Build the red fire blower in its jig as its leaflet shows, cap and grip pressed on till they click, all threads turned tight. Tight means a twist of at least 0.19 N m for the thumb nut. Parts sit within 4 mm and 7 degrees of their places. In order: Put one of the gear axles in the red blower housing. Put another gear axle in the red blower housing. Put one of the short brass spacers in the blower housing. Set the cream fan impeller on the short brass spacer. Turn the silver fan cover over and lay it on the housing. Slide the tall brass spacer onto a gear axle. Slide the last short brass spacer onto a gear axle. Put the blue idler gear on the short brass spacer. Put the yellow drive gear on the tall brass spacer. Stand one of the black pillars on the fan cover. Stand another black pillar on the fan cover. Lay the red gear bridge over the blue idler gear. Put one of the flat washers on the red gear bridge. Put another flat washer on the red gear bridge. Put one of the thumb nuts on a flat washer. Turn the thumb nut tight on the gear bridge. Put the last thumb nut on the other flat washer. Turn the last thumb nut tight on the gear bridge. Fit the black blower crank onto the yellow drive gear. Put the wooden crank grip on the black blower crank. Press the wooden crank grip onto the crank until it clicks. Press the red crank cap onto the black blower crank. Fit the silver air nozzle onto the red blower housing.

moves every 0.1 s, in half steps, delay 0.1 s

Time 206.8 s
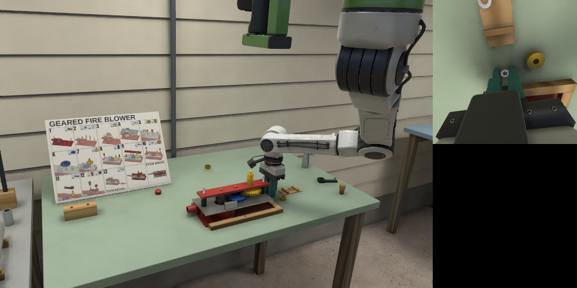C520 R559658536500600500549500413014e620580480

R500462497500496500500
R496432495500490500500
R491410488500484500500
R484402475500482500500e523462515
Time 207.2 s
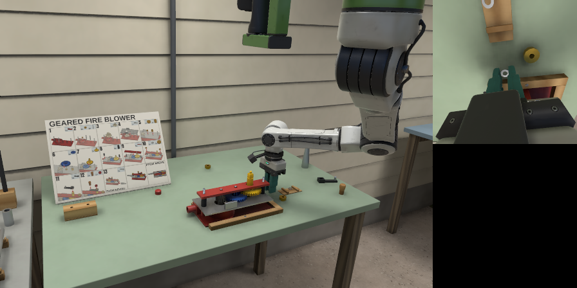C520 R558645535500600500554500416014e624575482

R476406462498480499500e519462517
R467414447498480499500e512470514
R464426442500480500500e506478512
R469452449500484500500
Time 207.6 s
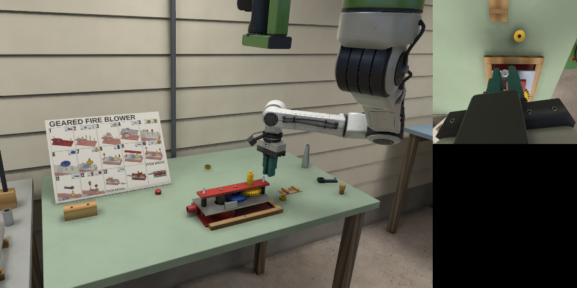C520 R552627525500600501566501425014e628569484

R476480462498490499500
R487494478497494500500
hold
R500500500
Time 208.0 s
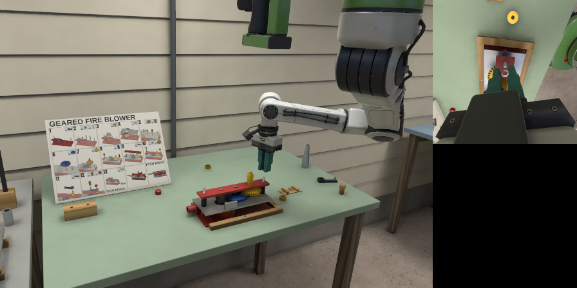C520 R549624520500600500570500428014e627569485

hold
hold
hold
R500512500
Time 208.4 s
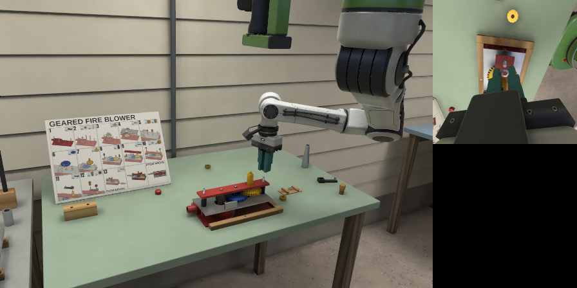C520 R548624520500600500570500428014e627569485

R502526501
R502526501
R500518500
R501510498
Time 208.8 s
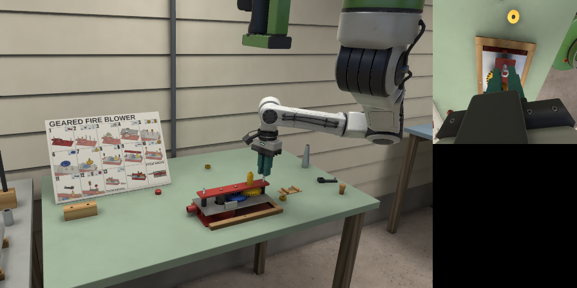C520 R549629520500600500570500428014e626571484

hold
hold
hold
R497500500
R497504500
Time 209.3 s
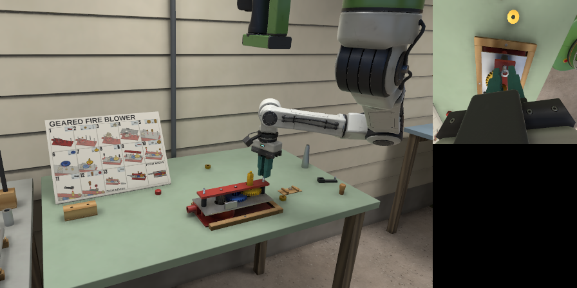C520 R549630520500600500570500428014e626571484

R500506500
R501504498
R500504500
R500504500
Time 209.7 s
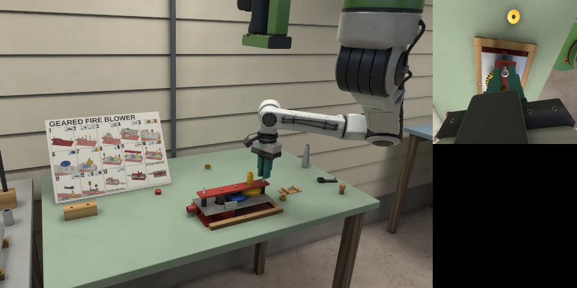C520 R549631520500600500570500428014e626572483

R500506500
R500506500
R500508500
R501510498
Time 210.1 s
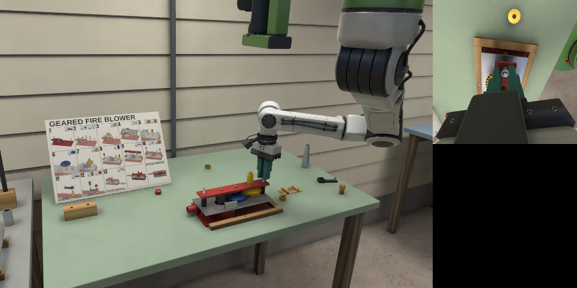C520 R548632520500600500570500428014e626572483

R501512498
R500510500e500498500
R500508500e500496503
R500506500
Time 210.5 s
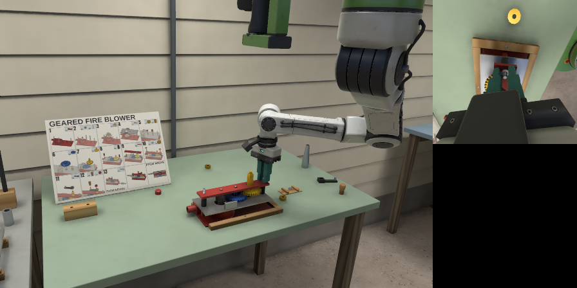C520 R549635520500600500570500428014e626572483

R500504500
hold
hold
R500500500500500500508
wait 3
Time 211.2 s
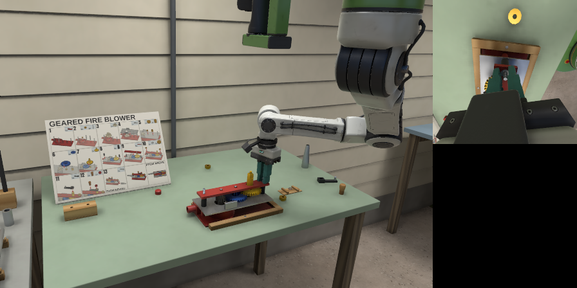C520 R548635520500600500570500428014e626573483

hold
hold
hold
hold
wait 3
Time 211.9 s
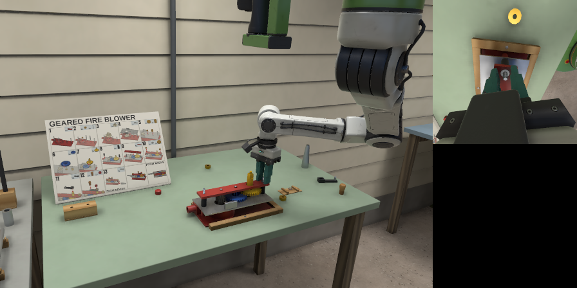C520 R548635520500600500570500428022e626573483

hold
R500496500
R500484500
R505472504501502498511
R524476521500508500500
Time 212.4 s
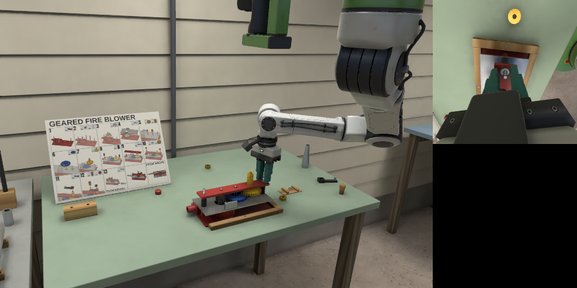C520 R549632521500600500569500428022e626572483

R546490542500516500500
R562514557500522500500e521494489
R569534565500524500500e517498488
R572544567500524500500e511502488
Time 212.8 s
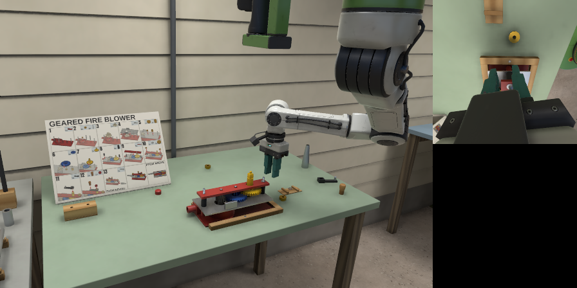C520 R560635531500600500559500419033e630571481

R572544567500526500500e504504491
R572544565502526501500e501506496
R568546562502524501500e496506499
R552544547501518498500
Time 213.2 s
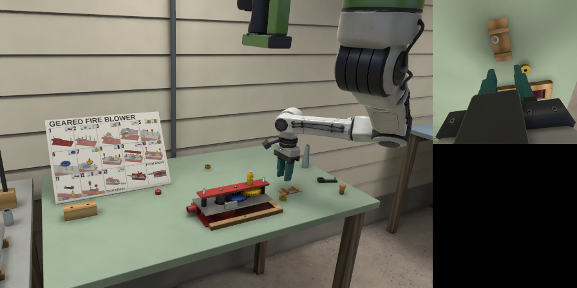C520 R577646546500600499541500409033e630572480

R533538530501514498500
R515522514
hold
hold
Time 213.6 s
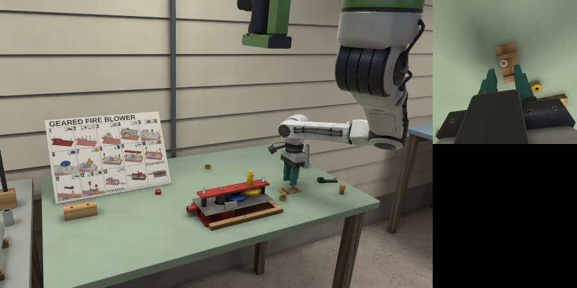C520 R580650549500600500537500407033e628573481

R498500499
hold
hold
R500506500500508500500
R502516501500516500500
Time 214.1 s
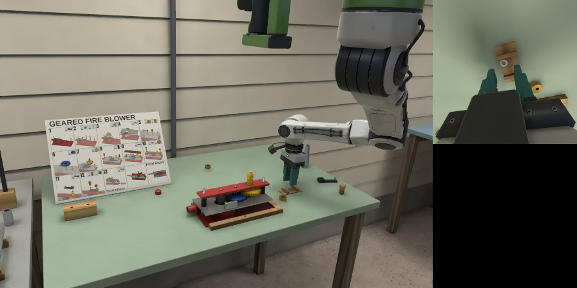C520 R580650549500600500535500406033e628573480

R502520504500518500500
R502518504500516500500
R502518501500510500500
R500518500
